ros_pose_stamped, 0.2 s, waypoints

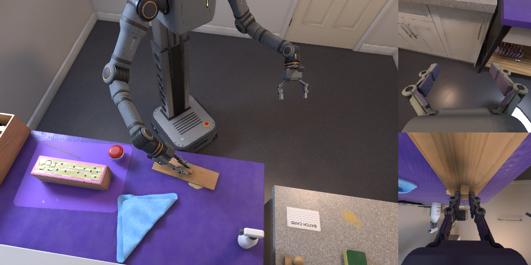R 587 -391 32, 60 41 -68, -57 82 0, 19. L 614 233 66, 72 -44 -54, -51 -86 2, 106. Camera 924 -610 1011, -39 33 -86, 60 80 3
right_pose: {position: {x: 0.5872, y: -0.3914, z: 0.0319}, orientation: {x: -0.271, y: 0.876, z: 0.118, w: 0.380}}
right_gripper: {position: 0.0187}
left_pose: {position: {x: 0.6139, y: 0.2325, z: 0.0658}, orientation: {x: 0.847, y: -0.228, z: 0.460, w: 0.138}}
left_gripper: {position: 0.1060}

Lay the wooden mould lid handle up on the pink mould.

right_pose: {position: {x: 0.5867, y: -0.3912, z: 0.0298}, orientation: {x: -0.268, y: 0.878, z: 0.119, w: 0.378}}
right_gripper: {position: 0.0001}
left_pose: {position: {x: 0.6149, y: 0.2325, z: 0.0655}, orientation: {x: 0.846, y: -0.228, z: 0.461, w: 0.138}}
